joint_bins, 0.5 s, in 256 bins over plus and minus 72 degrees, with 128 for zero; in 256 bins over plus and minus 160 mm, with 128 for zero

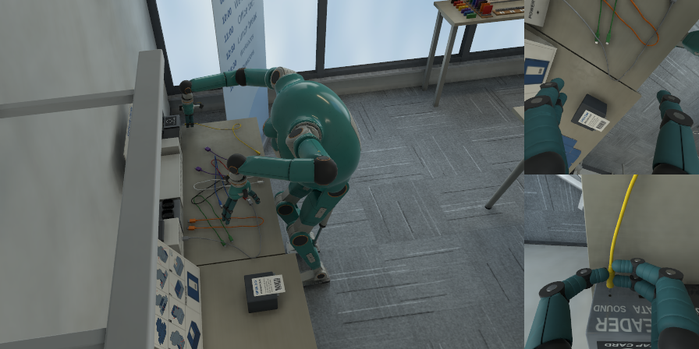R joints 53 63 -25 76 67 -87 -83, 552 -445 779, 9 1 -100, -11 99 0, 3, tips 0 -12 130, 12 9 130, -12 9 131. L joints 83 122 -60 126 -68 82 -122, 332 422 995, 1 1 -100, -86 -51 -1, 126, tips 0 75 145, 12 -74 147, -12 -74 147. Torso joints 430. Base. Camera 343 1630 2312, -6 -72 -69, -99 13 -5

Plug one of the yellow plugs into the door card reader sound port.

131 126 127 124 127 128 126 0 128 131 125 128 126 127 128 126 127 128 128 128 128 128 128 128 255 128 128 128 128 128 128 128 128 128 128 128 128 128
